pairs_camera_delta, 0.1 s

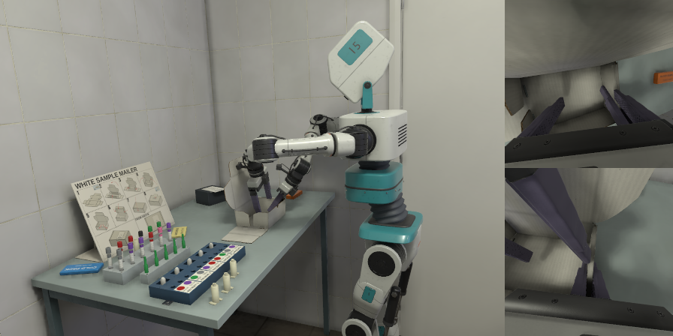R 89 192 1804, -50 76 40, 41 -20 89, 9. L 53 165 1731, 20 85 49, 35 -53 77, 122. Base. Camera 559, -6 -98 -19

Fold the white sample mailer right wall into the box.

R: position x=+1 y=+2 z=+0 rotation rx=-0.2 ry=-0.1 rz=-0.3 grip=-5 | L: position x=-16 y=-28 z=-34 rotation rx=-4.6 ry=+0.4 rz=+2.2 grip=-40 | base forward=+0 left=+0 turn_left=+0.0
